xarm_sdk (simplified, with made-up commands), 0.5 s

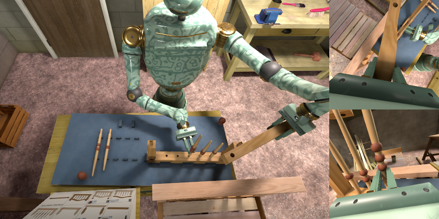R 592 32 167, 98 18 -5, 18 -98 0, 14. L 611 328 413, 15 -39 -91, -93 -36 0, 37. Base. Camera 859 -162 1064, -50 7 -86, 7 100 4
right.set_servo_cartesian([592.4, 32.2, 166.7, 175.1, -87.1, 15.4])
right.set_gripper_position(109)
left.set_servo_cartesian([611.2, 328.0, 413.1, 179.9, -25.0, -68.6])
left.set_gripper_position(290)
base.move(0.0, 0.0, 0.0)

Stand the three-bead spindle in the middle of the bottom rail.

right.set_servo_cartesian([591.9, 31.8, 151.0, 188.7, -87.0, 1.8])
right.set_gripper_position(1)
left.set_servo_cartesian([610.8, 328.1, 414.0, 179.9, -25.0, -68.6])
left.set_gripper_position(0)
